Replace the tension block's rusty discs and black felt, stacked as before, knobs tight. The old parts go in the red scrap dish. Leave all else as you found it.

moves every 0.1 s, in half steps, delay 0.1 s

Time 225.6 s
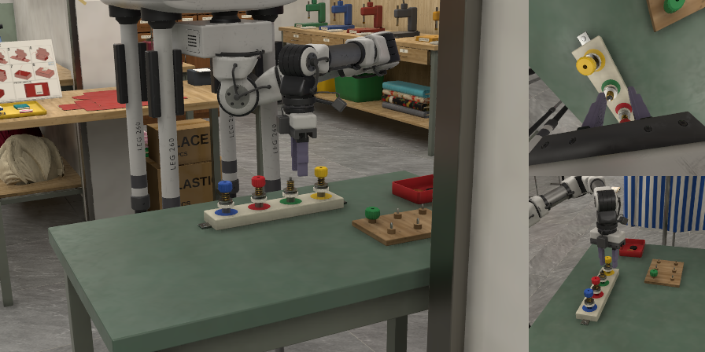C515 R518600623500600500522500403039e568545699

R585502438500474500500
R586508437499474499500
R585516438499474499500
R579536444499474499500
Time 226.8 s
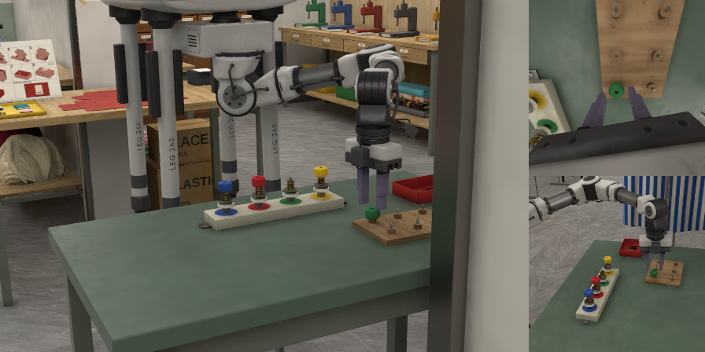C515 R551611599500600500559500419039e566552688

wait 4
R501512501
R501522501e504518502
R501528501
R500526500
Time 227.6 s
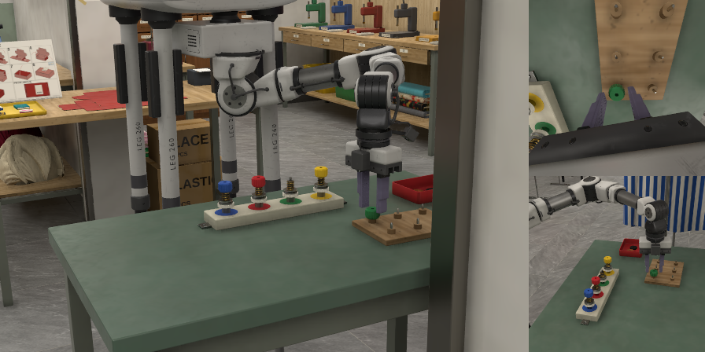C515 R551613599500600500559500419039e567553688

R500518500
hold
hold
R500498500500500500477
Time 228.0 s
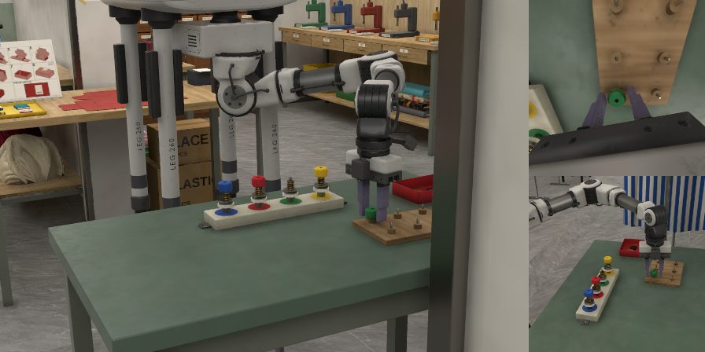C515 R551617599500600500559500419039e567555688

hold
R500500500
hold
hold
hold
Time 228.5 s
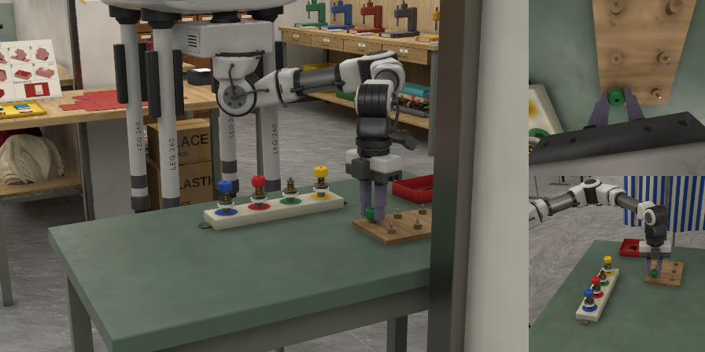C515 R551617599500600500559500419026e567555688

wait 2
R500490500500502500500
R499476501500506500500
R491450505500510500500
R481432512500512500500
R460432530500514500500
